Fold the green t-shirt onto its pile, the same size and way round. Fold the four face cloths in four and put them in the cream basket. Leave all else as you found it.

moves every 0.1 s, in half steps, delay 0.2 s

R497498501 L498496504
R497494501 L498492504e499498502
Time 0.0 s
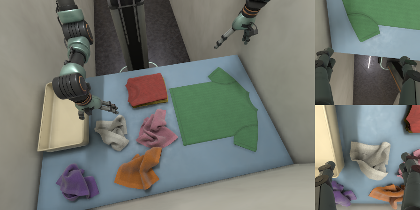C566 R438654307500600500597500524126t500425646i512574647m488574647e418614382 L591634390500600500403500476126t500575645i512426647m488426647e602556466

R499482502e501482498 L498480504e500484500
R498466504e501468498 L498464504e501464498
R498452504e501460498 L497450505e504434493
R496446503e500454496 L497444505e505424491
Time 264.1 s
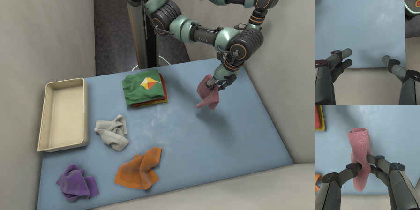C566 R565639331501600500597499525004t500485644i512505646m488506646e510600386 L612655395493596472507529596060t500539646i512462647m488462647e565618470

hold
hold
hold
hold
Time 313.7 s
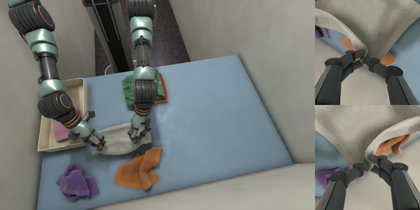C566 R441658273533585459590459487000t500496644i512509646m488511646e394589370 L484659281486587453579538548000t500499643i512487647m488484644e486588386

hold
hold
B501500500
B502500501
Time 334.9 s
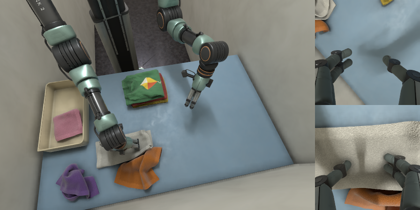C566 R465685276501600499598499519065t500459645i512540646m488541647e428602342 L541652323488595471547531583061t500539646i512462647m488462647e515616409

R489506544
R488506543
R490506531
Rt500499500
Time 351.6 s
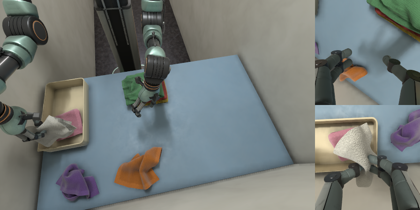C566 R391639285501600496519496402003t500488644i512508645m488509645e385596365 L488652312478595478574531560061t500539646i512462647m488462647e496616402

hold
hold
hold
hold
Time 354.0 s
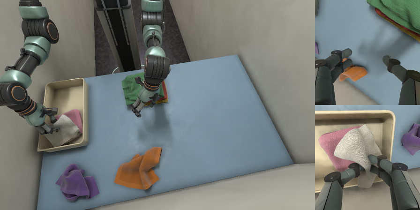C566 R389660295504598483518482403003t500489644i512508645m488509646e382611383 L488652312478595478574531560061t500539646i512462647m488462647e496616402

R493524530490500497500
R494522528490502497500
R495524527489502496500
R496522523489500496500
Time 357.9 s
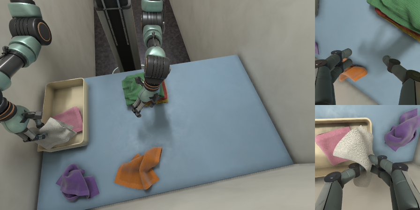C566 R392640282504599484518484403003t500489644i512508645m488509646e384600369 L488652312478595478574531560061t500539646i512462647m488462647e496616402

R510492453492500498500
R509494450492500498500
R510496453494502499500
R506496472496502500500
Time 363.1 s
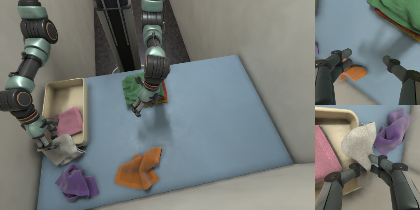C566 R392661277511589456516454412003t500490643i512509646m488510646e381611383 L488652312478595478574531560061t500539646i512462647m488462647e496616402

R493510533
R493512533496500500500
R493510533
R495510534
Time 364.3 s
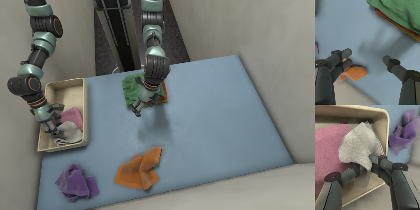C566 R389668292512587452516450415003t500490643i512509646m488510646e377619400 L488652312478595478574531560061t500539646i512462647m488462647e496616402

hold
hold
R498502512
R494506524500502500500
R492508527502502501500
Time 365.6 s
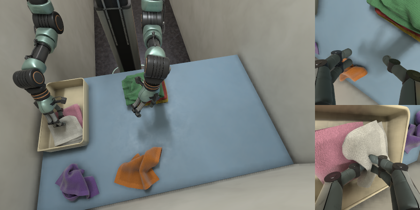C566 R387672303511588454516453413003t500490643i512509646m488510646e375621409 L488652312478595478574531560061t500539646i512462647m488462647e496616402

R495504522502500501500
R495506525
R495506525
R496504523502500501500
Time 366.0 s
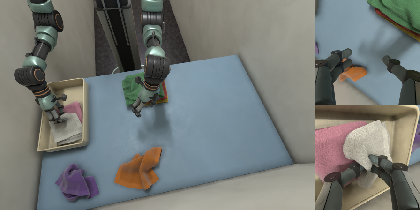C566 R385673308511589455516454413003t500490643i512509646m488510646e373622413 L488652312478595478574531560061t500539646i512462647m488462647e496616402

R496504520
R496504520503502499500t500525486
R496504520503502499500
R497500514
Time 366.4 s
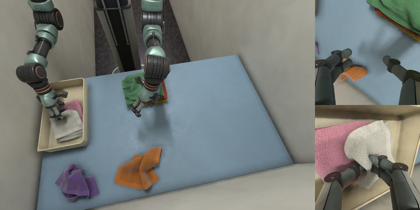C566 R384675312511589456517455412003t500490643i512509646m488510646e372622417 L488652312478595478574531560061t500539646i512462647m488462647e496616402

hold
hold
R501500503
hold
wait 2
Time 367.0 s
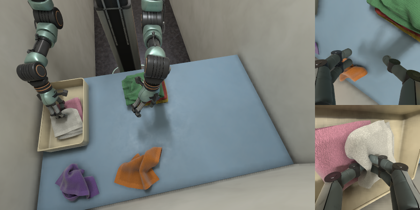C566 R384675315511590457516456412003t500490643i512509646m488510646e371623419 L488652312478595478574531560061t500539646i512462647m488462647e496616402

R501500503
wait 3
R501488510504502500500
R500478521509504500500
R500476525509506500500
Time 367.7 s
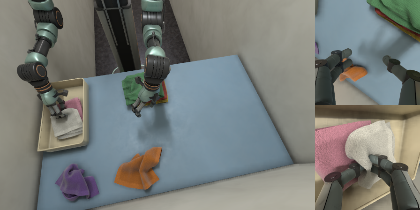C566 R384675315511590457516456412003t500490643i512509646m488510646e371623419 L488652312478595478574531560061t500539646i512462647m488462647e496616402

R500480525509506500500
R500484525509506500500
R500488525509506500500
R500492525509506500500
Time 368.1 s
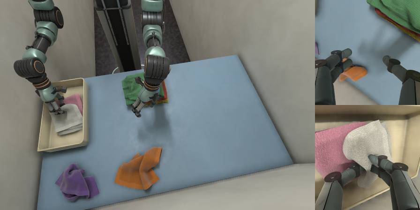C566 R384672319509592463513462409003t500490644i512509646m488510646e371623420 L488652312478595478574531560061t500539646i512462647m488462647e496616402

R498496524507504499500
R497498526507504499500
R497500526506504501500
R497502526504504500500
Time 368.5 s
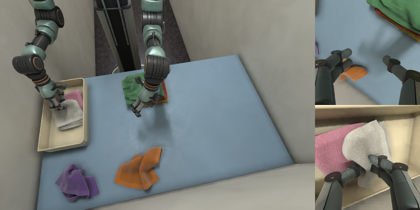C566 R384670324508594468510468406003t500490644i512509645m488510646e371623422 L488652312478595478574531560061t500539646i512462647m488462647e496616402

R497504526505504498500
R496506528507504499500
R495506525506504501500
R496504516
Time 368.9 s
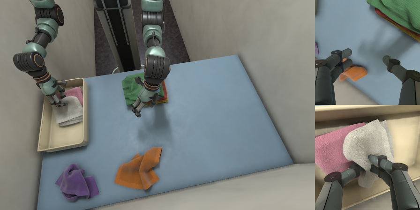C566 R383671330507596472508471404003t500490644i512508645m488510646e371623425 L488652312478595478574531560061t500539646i512462647m488462647e496616402

hold
hold
hold
hold
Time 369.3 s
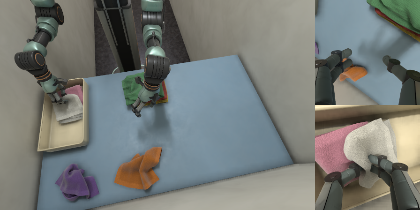C566 R382672333506596474507474404003t500489644i512508645m488510646e370623427 L488652312478595478574531560061t500539646i512462647m488462647e496616402

R501480503504502500500
R503464504506502501500
R503458504508500502500
R501466507508500502500
R501472507508502502500
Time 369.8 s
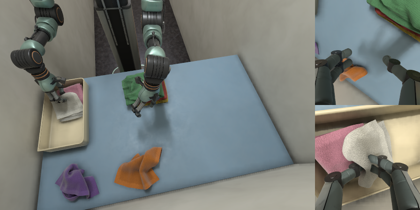C566 R382668333506597477506477403003t500489644i512508645m488510646e370623425 L488652312478595478574531560061t500539646i512462647m488462647e496616402

R501480510508502502500
R500488512506500501500
R500494513506500501500
R498496520506500501500
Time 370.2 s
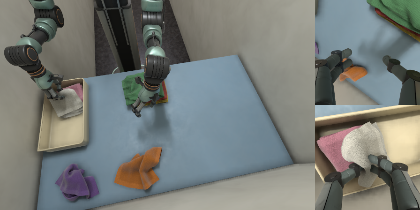C566 R382663335504598483507483402003t500489644i512508645m488510646e371623422 L488652312478595478574531560061t500539646i512462647m488462647e496616402

R499496522506500501500
R497498526508502502500
R497498526506502501500t500526485
hold
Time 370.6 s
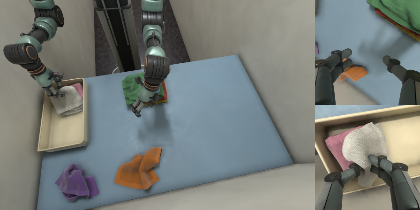C566 R382662339503599487507487401003t500489644i512508645m488509646e371623423 L488652312478595478574531560061t500539646i512462647m488462647e496616402

R499498506502500501500
hold
R501498503
hold
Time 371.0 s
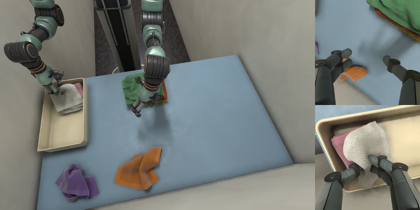C566 R382662341503599490507490401003t500489644i512508645m488509646e371623424 L488652312478595478574531560061t500539646i512462647m488462647e496616402

hold
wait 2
R500512509
R498524517
R498528520502500501500
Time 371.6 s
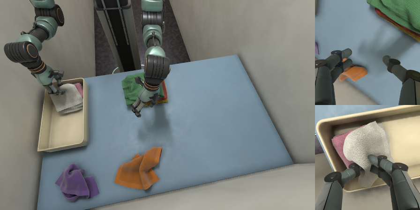C566 R382662342502599490507490401003t500489644i512508645m488509646e371623424 L488652312478595478574531560061t500539646i512462647m488462647e496616402

R498526517
R500524513502502501500
R500520509503502499500
R501518507503500499500
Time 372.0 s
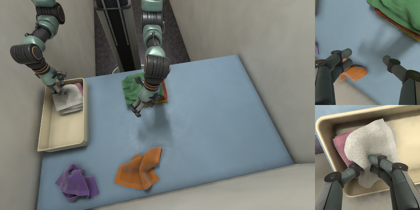C566 R381668345502600491507491401003t500489644i512508645m488509646e371623428 L488652312478595478574531560061t500539646i512462647m488462647e496616402

R499518506502500501500
R499516506
R500512504502500501500
R501508503
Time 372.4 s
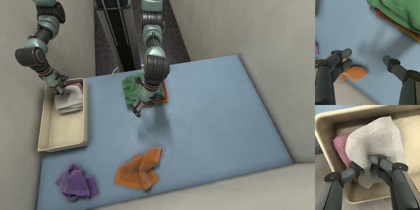C566 R381673346502600492507492401003t500489644i512508645m488509646e372623429 L488652312478595478574531560061t500539646i512462647m488462647e496616402

R499502502
hold
R499498502
Rt500525485i500481491m500479490
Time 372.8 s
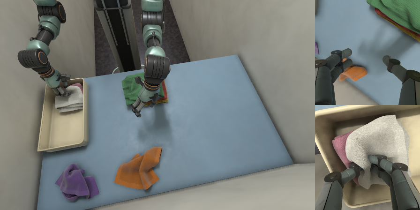C566 R381675346502600493507493401003t500489644i512508645m488509646e372623429 L488652312478595478574531560061t500539646i512462647m488462647e496616402

Rt500516491i500490495m500489494
Rt500496499i500509500m500507499
Rt500481501i500521502m500520501
Rt500479501i500523501m500522501
Rt500479501i500522501m500519501
Rt500491500i500510500m500509500
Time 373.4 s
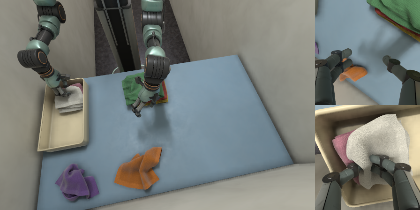C566 R381674346502600493507493401014t500484644i512515645m488515645e372623430 L488652312478595478574531560061t500539646i512462647m488462647e496616402

Rt500498500i500502500m500502500
hold
R501496503
Rt500501500
R500496504
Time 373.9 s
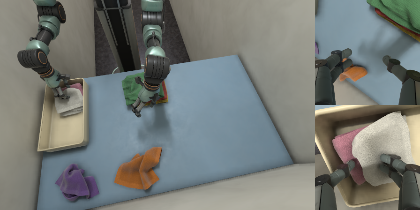C566 R381674346502600493507493401048t500467645i512532646m488532646e372623429 L488652312478595478574531560061t500539646i512462647m488462647e496616402

R500496504
R500494504
R500494504
R500494504
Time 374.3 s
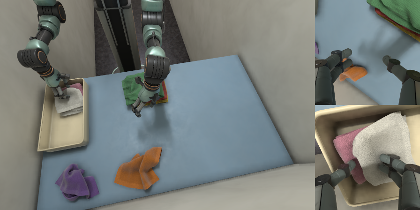C566 R381674347502600493507493401047t500467645i512531646m488531646e372623430 L488652312478595478574531560061t500539646i512462647m488462647e496616402

R500492504
R499490506
R498490508
R498486512
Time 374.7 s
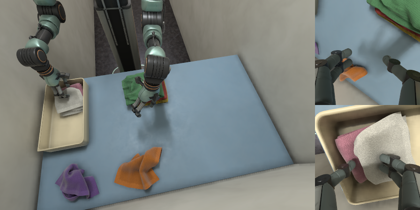C566 R381673347501600493507493401047t500467645i512531646m488531646e371623430 L488652312478595478574531560061t500539646i512462647m488462647e496616402

R500482513
R498480512
R500478509
R500474504496500498500
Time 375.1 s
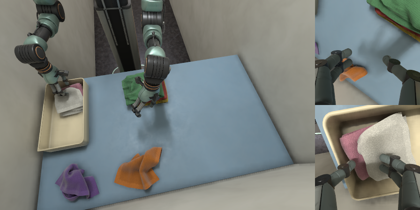C566 R380670349502600493507493401047t500467645i512531646m488531646e370622432 L488652312478595478574531560061t500539646i512462647m488462647e496616402

R501466498492500498500
R501458494490500497500
R504454489490500497500
R503446481492500498500
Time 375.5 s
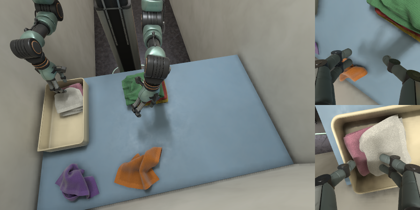C566 R380665350502599490507490401047t500467645i512531646m488531646e368622433 L488652312478595478574531560061t500539646i512462647m488462647e496616402

R503446481492500498500
R502464488
R502486496
hold
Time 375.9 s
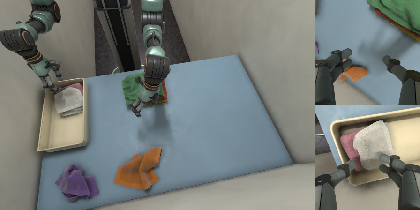C566 R381654346504599484507484402047t500467645i512531646m488531646e366622430 L488652312478595478574531560061t500539646i512462647m488462647e496616402

hold
R507500488499484502500
R515502472500470504500
R519504465500464504500
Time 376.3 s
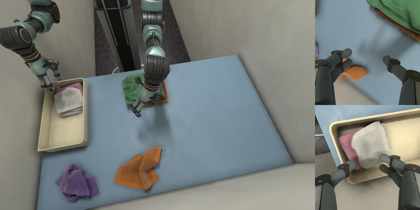C566 R381653345504598483507483402047t500467645i512531646m488531646e365622429 L488652312478595478574531560061t500539646i512462647m488462647e496616402

R519504465500464504500
R516502466499462506500
R516500466497462505500
R516502466498464504500
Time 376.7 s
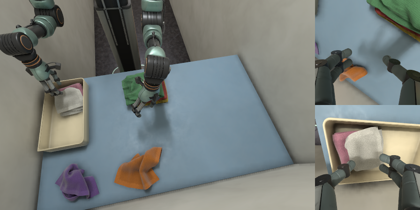C566 R385654339506599484530483406047t500467645i512531646m488531646e372623422 L488652312478595478574531560061t500539646i512462647m488462647e496616402

R516502466500464504500
R517502464500464504500
R519502465500464504500
R518502467500464504500
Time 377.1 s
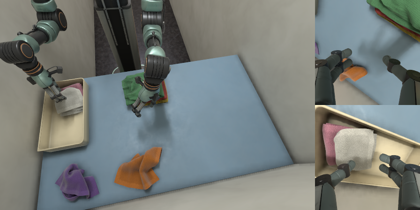C566 R388654331506599485555484418047t500467645i512531646m488531646e377623414 L488652312478595478574531560061t500539646i512462647m488462647e496616402

R518502467498464504500
R516502466497464505500
R516502466499462506500
R516502466500462504500
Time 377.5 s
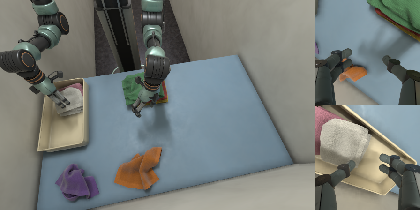C566 R392655323507599487575486436047t500467645i512531646m488531646e382621407 L488652312478595478574531560061t500539646i512462647m488462647e496616402

R517502464500464504500
R518502467498464504500
R518502467498464504500
R516502466500464504500
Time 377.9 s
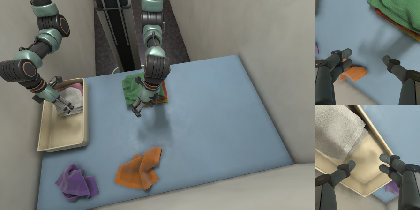C566 R396656315507599489591489459047t500467645i512531646m488531646e386619399 L488652312478595478574531560061t500539646i512462647m488462647e496616402

R516502466500464504500
R516502466498464504500
R518502467498464504500
R518502467500464504500
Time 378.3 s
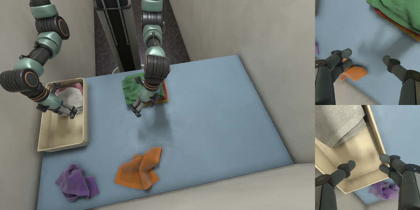C566 R399657307506599490599492485047t500467645i512531646m488531646e389615391 L488652312478595478574531560061t500539646i512462647m488462647e496616402

R516502466499464506500
R517500464497464505500
R517500468498466504500
R511500481499478502500
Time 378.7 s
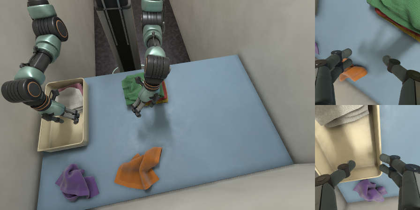C566 R403658300505600492599496512047t500467645i512531646m488531646e391611383 L488652312478595478574531560061t500539646i512462647m488462647e496616402

hold
hold
hold
hold
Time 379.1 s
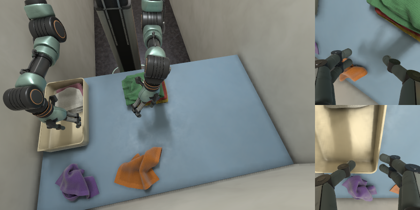C566 R406659295505600492596497528047t500467645i512531646m488531646e393607379 L488652312478595478574531560061t500539646i512462647m488462647e496616402

B501500500
B507501504
B517503510
B530505518
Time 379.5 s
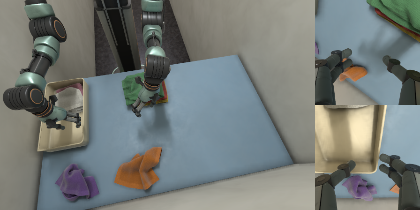C566 R406659295505600492596497528047t500467645i512531646m488531646e393607379 L488652312478595478574531560061t500539646i512462647m488462647e496616402

B541506524
B549508529
B554509532
B557510533
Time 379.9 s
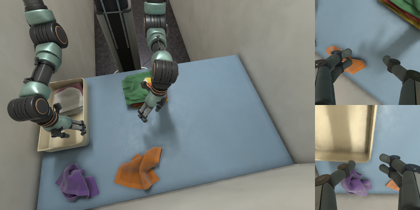C566 R415658283506599492595497532047t500467645i512531646m488531646e399607365 L497652304479595476571531563061t500539646i512462647m488462647e500616393

B554509532
B549508530
B543507526
B532505519
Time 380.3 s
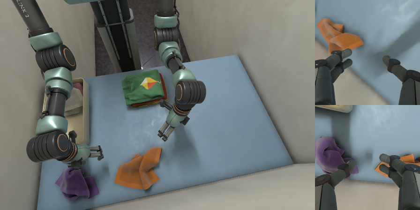C566 R437659258506600493591497541047t500467645i512531646m488531646e413607339 L517653286481595475565531570061t500539646i512462647m488462647e511616377

B521504513
B508501505
hold
hold
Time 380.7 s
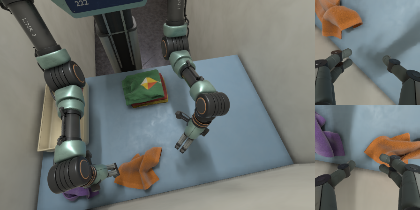C566 R453659243506600494588497547047t500467645i512531646m488531646e423608324 L531653276483595474560531574061t500539646i512462647m488462647e519617367

hold
hold
hold
hold
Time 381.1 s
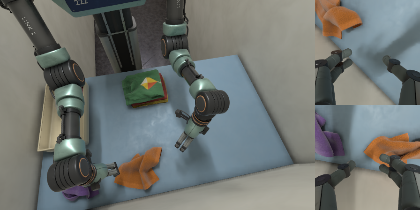C566 R452658245507600493588497547047t500467645i512531646m488531646e423608324 L530652278483595473560531574061t500539646i512462647m488462647e519616367

hold
hold
hold
hold
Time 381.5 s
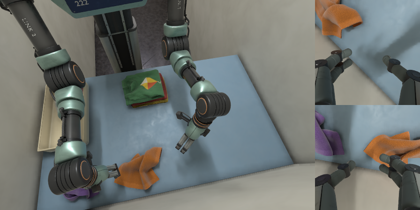C566 R453659243507600493588497547047t500467645i512531646m488531646e423607323 L531652277483595474560531574061t500539646i512462647m488462647e519616367

R508514498
R515530497
R520536497
R518534496
